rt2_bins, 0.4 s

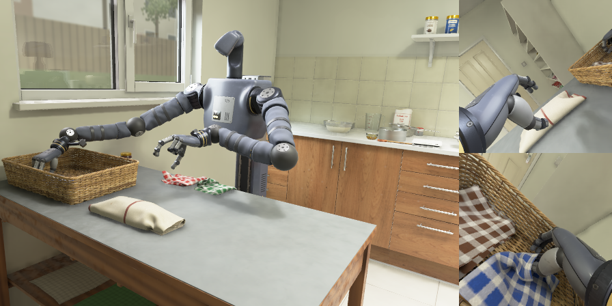R 747 -386 39, 26 10 -96, 90 34 27, 22, tips 15 28 125, 23 65 125, 7 65 125, -10 41 66, -21 39 60. L 492 67 171, 63 -12 -77, -75 15 -64, 72, tips 15 -4 125, 24 -90 125, 6 -90 126, -10 -40 66, -22 -40 59. Base. Camera 1272 1048 463, -74 -64 -21, -66 75 4

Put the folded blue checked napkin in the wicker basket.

0 128 136 130 130 123 128 197 128 128 128 128 128 128 128 128 128 128 128 128 128 128 128 128 128 128 128 128 128 64 128 128 128 128 128 128 128 128 128 128 128 128 128 128 128 128 128 128
